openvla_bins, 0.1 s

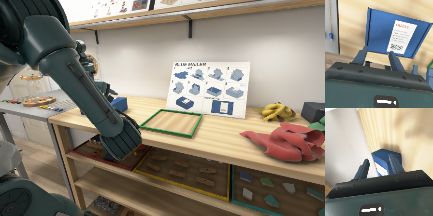R -239 -38 757, 29 19 94, -15 98 -15, 56. L -408 -114 856, 6 91 41, 94 9 -33, 60. Base. Camera 321, -3 -94 -34

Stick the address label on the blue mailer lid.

145 120 131 124 127 129 157 117 123 133 128 128 128 162 128 128 128
